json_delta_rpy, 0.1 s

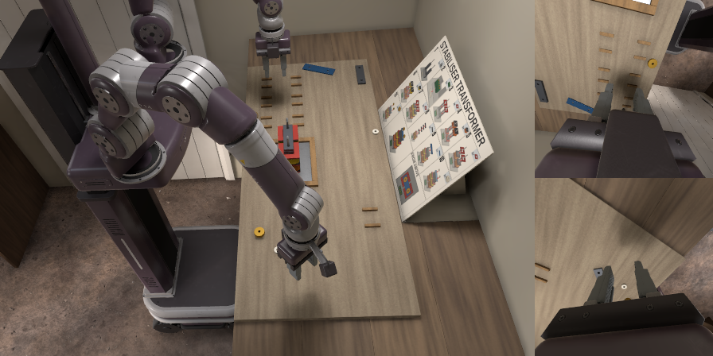R 423 -393 128, -1 0 -100, -74 -67 0, 38. L 364 223 169, -1 0 -100, -100 -1 1, 38. Base. Camera 427 -843 1007, -8 62 -78, 100 1 -9

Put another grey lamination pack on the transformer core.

{"right": {"position": {"x": 0.0, "y": 0.7, "z": 0.3}}, "left": {"position": {"x": 0.0, "y": 0.7, "z": -0.2}}, "base": {"forward": 1.9, "left": 18.4, "turn_left": 0.0}}
